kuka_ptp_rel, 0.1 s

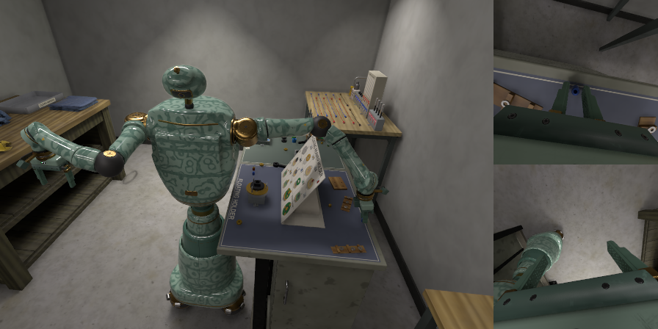R joints 92 -13 75 117 38 131 28, 320 -477 224, 0 0 -100, 0 -100 0, 110. L joints 55 105 -101 67 127 -49 -123, 135 789 21, 0 20 -98, 100 -3 -1, 24. Torso joints 383. Base. Camera 1097 359 849, -85 -9 -52, -12 99 1

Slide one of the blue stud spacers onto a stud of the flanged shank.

L: PTP_REL {A1 0.02, A2 -0.02, A3 -0.02, A4 -0.06, A5 0.08, A6 -0.05, A7 -0.06}
L: GRIP(0.0)
